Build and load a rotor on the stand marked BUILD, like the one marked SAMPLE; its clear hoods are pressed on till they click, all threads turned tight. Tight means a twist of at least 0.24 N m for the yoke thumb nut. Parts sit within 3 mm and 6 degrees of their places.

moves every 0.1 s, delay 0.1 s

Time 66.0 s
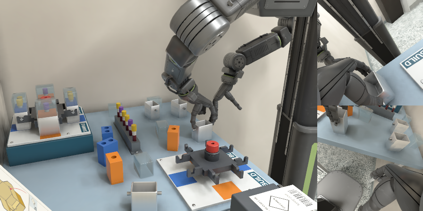C521 R568612522538590478408539500081t513490603i518589604m503590605r489590602l476588586e635529556 L536602474500600500412500453056t513495605i520427605m506426605r492467555l482467550e521516406

Lt502473496i499510500m499512498r500500497l500500498
L500498499t502473495i499513499m499514497
L500489496500501500500t502473495i499514499m500515497r500500498l500500498
L498478489500502500500t501474495r500500498l501500498
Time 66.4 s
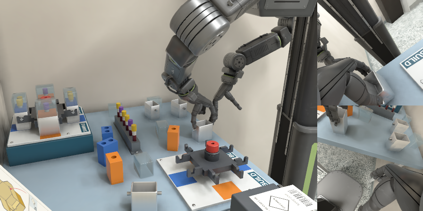C521 R568612522538590478408539500081t513490603i518589604m503590605r489590602l476588586e635529556 L536601474500600500411500454052t513492605i519426605m505427605r492466552l482467548e521515406

L496470475500503500500r500500498e500476476
L493468461500504500500r500500498l500500498e505471466
L491470450500505500500e511470461
L490473445500506500500r500500498l500500498e516471460
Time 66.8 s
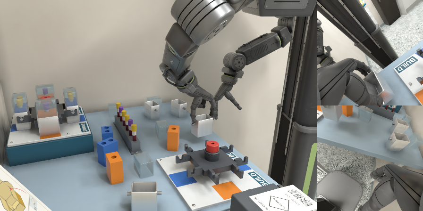C521 R568612522538590478408539500081t513490603i518589604m503590605r489590602l476588586e635529556 L534591463500600500410500457052t513492605i520427605m506427605r492467550l482467545e522507396

L490477444499506500500e519473462
L490481447499506500500e520476466
L492488455e518483474
L494496465500504499500m499514498r500499499l500499499e514491483
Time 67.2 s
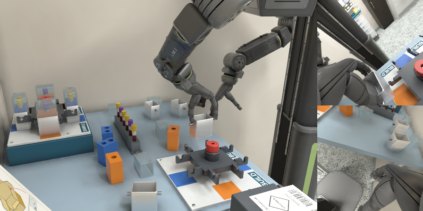C521 R568612522538590478408539500081t513490603i518589604m503590605r489590602l476588586e635529556 L531585446499600500407500463052t513492605i520427605m506427605r492467549l482467544e529499384

L496503478e507496492
L498506488
L499505496499501500500
Lr499499499l500499499
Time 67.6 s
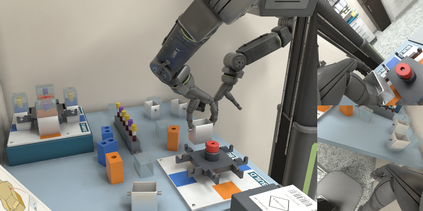C521 R568612522538590478408539500081t513490603i518589604m503590605r489590602l476588586e635529556 L529586440500600501406501465052t513492605i519427605m505427605r492466548l482466543e531498382

hold
hold
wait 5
L499500501
L498501500
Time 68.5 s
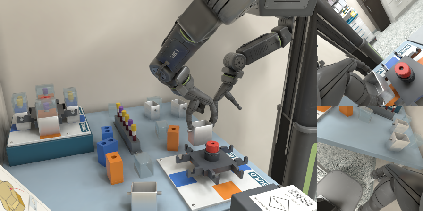C521 R568612522538590478408539500081t513490603i518589604m503590605r489590602l476588586e635529556 L529586440500600500406500466052t513492605i519427605m505427605r491465547l482465542e530498382

L498503500
L499506500
L500509501
L500512501
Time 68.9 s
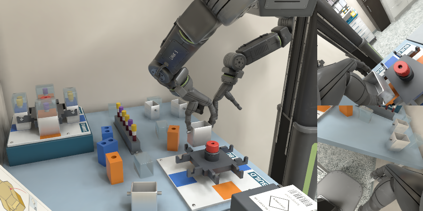C521 R568612522538590478408539500081t513490603i518589604m503590605r489590602l476588586e635529556 L528588440500600500406500466052t513492605i519427605m505427605r491465547l482465542e530499383

L501515501
L500518500
L500519500
L500519500
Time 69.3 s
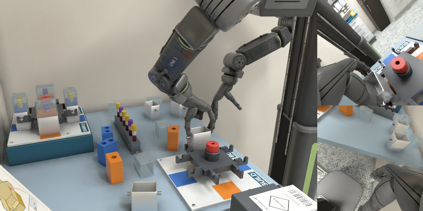C521 R568612522538590478408539500081t513490603i518589604m503590605r489590602l476588586e635529556 L528593440500600500406500466052t513492605i519427605m505427605r491465547l482465542e529502385

L501516500
L501512501
hold
L501502501
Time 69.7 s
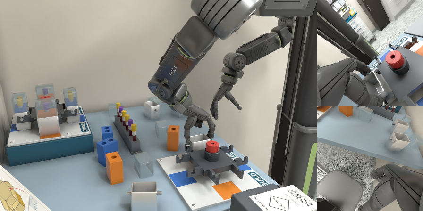C521 R568612522538590478408539500081t513490603i518589604m503590605r489590602l476588586e635529556 L528598440500600500406500466052t513492605i519427605m505427605r491465547l482465542e529505387

hold
L501500500
hold
hold
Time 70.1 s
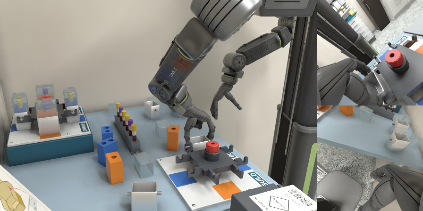C521 R568612522538590478408539500081t513490603i518589604m503590605r489590602l476588586e635529556 L528599440500600500406500466052t513492605i519427605m505427605r491465547l482465542e529505387

Lt501477496i500511499m500512498r500499500
L501498500t500490499i500505500m500505499
Lt500501500i500499500m500499500r500501500
L500496502t500501500r500501500
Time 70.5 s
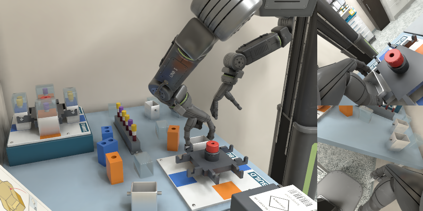C521 R568612522538590478408539500081t513490603i518589604m503590605r489590602l476588586e635529556 L528599440500600500406500466054t513493604i520426605m505426605r491464547l482465542e529505386

L500488506t500501500i500498500m500498500
L499480514500499500500t500501500i500498500m500498500
L498478531500498500500t500504500i500496500m500496500e487493510
L496483549500497500500t500510500i500492500m500492500r500501503l500500502e479500523
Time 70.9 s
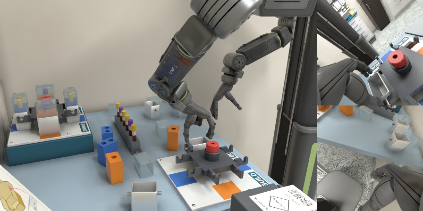C521 R568612522538590478408539500081t513490603i518589604m503590605r489590602l476588586e635529556 L528595442500600500406500465058t513495604i520424605m505424605r491465547l482465542e528503387

L496490561500496500500t500508500i500494500m500495500l500501503e475508535
L495494567500495500500i500498500m500498500r500501506l501502505e475512541
L495497568501495500500l500501503e477513545
L495498568501495500500l501502503
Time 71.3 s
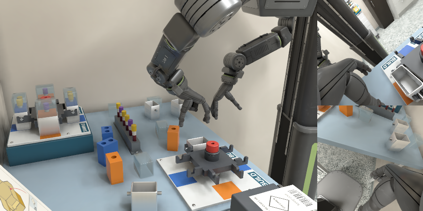C521 R568612522538590478408539500081t513490603i518589604m503590605r489590602l476588586e635529556 L526591462500600499408500461073t512503605i520418605m505418605r492467552l482466546e520506400

L495498568501495500500t500499500i500501500r500500502l501501502
L496498568500496501500l501501502
L496498568500496501500e487511554
L495498568500495501500r500499501l500500501e489509556
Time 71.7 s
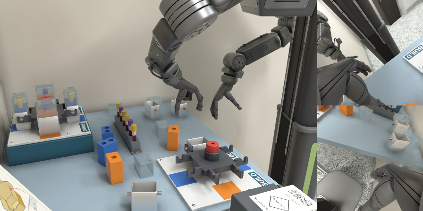C521 R568612522538590478408539500081t513490603i518589604m503590605r489590602l476588586e635529556 L524591484500600499410500456071t513502605i520419605m505418605r492467554l483468549e514511417

L495498568501495501500e493508557
L495498568501495500500e497507558
L495499567501495500500
L496502563501496501500
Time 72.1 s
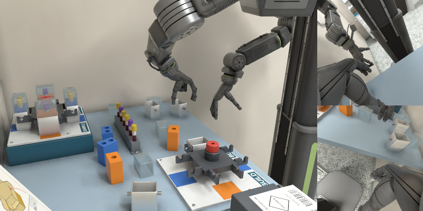C521 R568612522538590478408539500081t513490603i518589604m503590605r489590602l476588586e635529556 L522591507500600499413500452071t513502605i520419605m505418605r492466555l482468550e512514437

L497506553501496501500
L498510540e515516539
L499511524e515517525
L500511512500499501500e513515513
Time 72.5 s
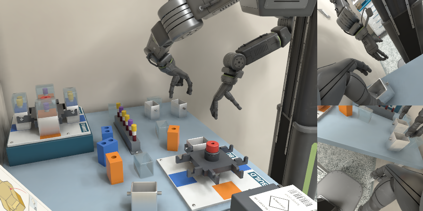C521 R568612522538590478408539500081t513490603i518589604m503590605r489590602l476588586e635529556 L521593525500600500415500448071t513502605i520419605m505418605r492466555l482468550e517518451

L500507503500499501500
L500504500
hold
hold
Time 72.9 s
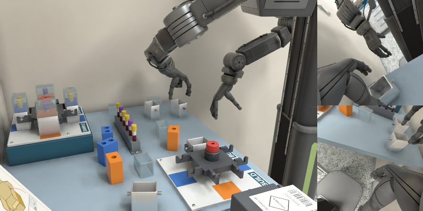C521 R568612522538590478408539500081t513490603i518589604m503590605r489590602l476588586e635529556 L521595526500600499415500447071t513502605i520419605m505418605r492466555l482468550e518521453

hold
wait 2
L501499498
L501499497
hold
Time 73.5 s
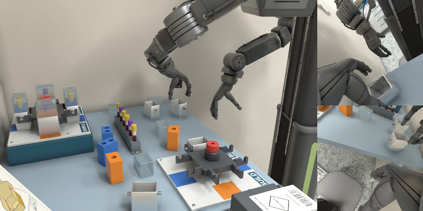C521 R568612522538590478408539500081t513490603i518589604m503590605r489590602l476588586e635529556 L521595526500600500415499447071t513502605i520419605m505418605r492466555l482468550e518521452

hold
hold
L501506500t500497500i500503500m500503500
L502512500501500500500t500495500i500505500m500505500e511512503
L502516500i500505500m500505500e514516504
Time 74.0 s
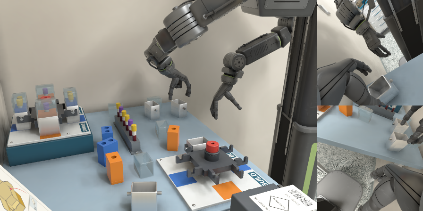C521 R568612522538590478408539500081t513490603i518589604m503590605r489590602l476588586e635529556 L520596526500600500415500447068t513501605i520421605m505420605r492466555l482468550e519522453

L502515499t500496500i500505500m500505500e514515504
L502513499t500496500i500505500m500505500e511512504
L501509499t500497500i500501500m500501500e508508504
Lt500489500i500505500m500505500r500500499l500499499e505505502
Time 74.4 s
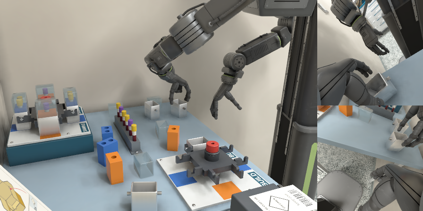C521 R568612522538590478408539500081t513490603i518589604m503590605r489590602l476588586e635529556 L521602526500600500415500447056t513495605i520427605m505426605r492466555l482468550e524526454

Lt500499500i500501500m500501500r500500501l500499500
Lt500490499i500506500m500506499r500500499l500500499
Lt500503500i500499500m500499500r500500501l500500501
Lm500499500
hold
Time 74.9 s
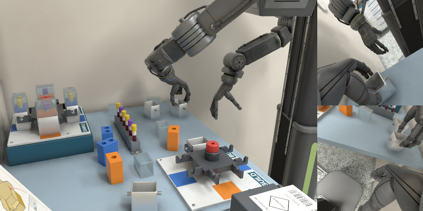C521 R568612522538590478408539500081t513490603i518589604m503590605r489590602l476588586e635529556 L521602526500600500415500447047t513489605i520430605m505430605r492466555l482467549e524527454

Lt500496500i500505500m500505500
Lt500496500i500505500m500505500
Lt500496500i500505500m500505500
Lt500496500i500505500m500505500
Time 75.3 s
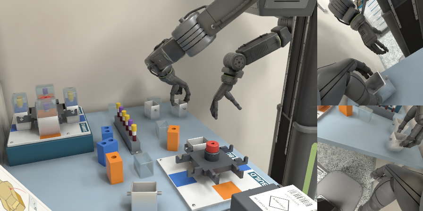C521 R568612522538590478408539500081t513490603i518589604m503590605r489590602l476588586e635529556 L521602526500600500415500447043t513489605i520433605m505433605r492466556l482467550e524527454

Lt500496500i500505500m500505500
Lt500496500i500505500m500505500
Lt500499500i500501500m500501500
Lt501490498i500504499m500504499r500500499l500500499
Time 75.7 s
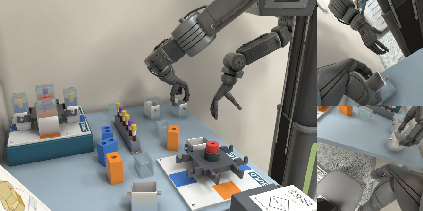C521 R568612522538590478408539500081t513490603i518589604m503590605r489590602l476588586e635529556 L521602526500600500415500447038t513487605i520437606m505437605r492466556l482467550e524527454

Lt501480495i499509498m500508497r500500497l500500498
Lt502474493i499513497m500511496l501500498
L502494496l501500498
L505483489t502475493i499515497m499513496r500500498l501499498
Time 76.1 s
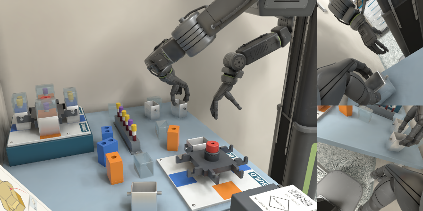C521 R568612522538590478408539500081t513490603i518589604m503590605r489590602l476588586e635529556 L521602526500600500415500447035t513485604i520437605m505437605r492466553l482467548e524527454

L509476475500502500500r500500498
L514476457r500500498l500500498
L519481444500503499500
L522485436500504499500t502474493i498514497r500500498l500500498
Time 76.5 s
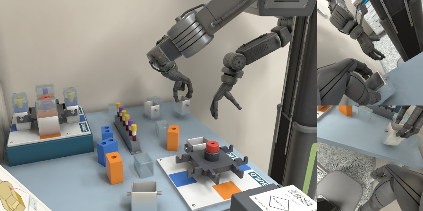C521 R568612522538590478408539500081t513490603i518589604m503590605r489590602l476588586e635529556 L524595515499600500414500449034t513485604i520438605m505438605r492466551l482466546e520525438

L523488433500504499500
L523489432499504499500
L524490433499504499500r500499498l500499498
L524490433499504499500
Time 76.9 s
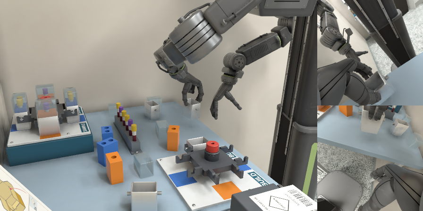C521 R568612522538590478408539500081t513490603i518589604m503590605r489590602l476588586e635529556 L532591493499600500412500453034t513485604i519438605m505438605r492466549l482466544e522523416

L524490433500504499500
L523490433500504499500
L523490433500505500500r500499499
L523490433499505500500
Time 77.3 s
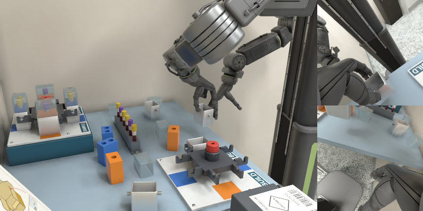C521 R568612522538590478408539500081t513490603i518589604m503590605r489590602l476588586e635529556 L539587471500600501410500457034t513485604i519438605m505438605r492465548l482465543e530518396

L524490433499504499500
L524490434499504499500e534470451
L523491434499504499500
L523492435499504500500
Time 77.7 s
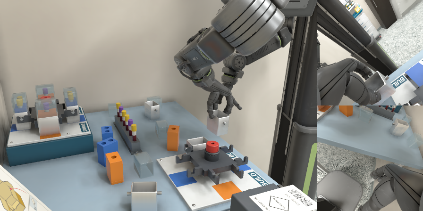C521 R568612522538590478408539500081t513490603i518589604m503590605r489590602l476588586e635529556 L547584449500600501408500461034t513485604i519438605m505438605r492464547l482465543e541508379

L521496441499504500500
L518502451
L512507465500503499500
L507509479
